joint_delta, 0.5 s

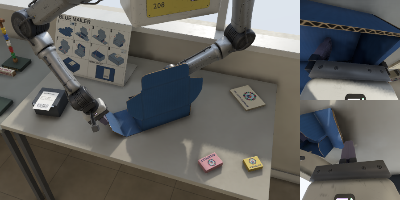R joints -51 39 -17 107 47 -40 2, 4 -280 840, -5 41 -91, 9 -90 -42, 0. L joints -14 21 -82 94 -11 -80 92, -36 60 801, -2 13 -99, -11 99 13, 92. Torso joints 594. Base. Camera 896 -341 1778, -70 21 -69, 30 95 -2

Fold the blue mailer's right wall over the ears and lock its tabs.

R522495473476537515469505 L499500501501499499499502 B500500500
